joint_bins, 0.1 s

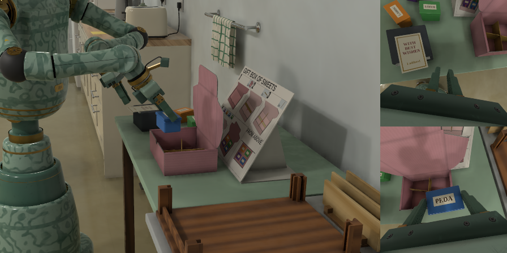R joints 66 44 -61 82 -127 67 -23, 634 -236 972, 48 36 -80, 59 -80 0, 83. L joints 68 23 -95 126 79 -130 -22, 380 68 914, 49 8 -87, 20 -98 2, 18. Torso joints 358. Base. Camera 1102 -1698 1412, -25 92 -30, 96 27 1

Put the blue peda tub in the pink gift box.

128 128 128 127 129 128 127 170 128 127 128 127 128 128 128 42 128 122 138 128
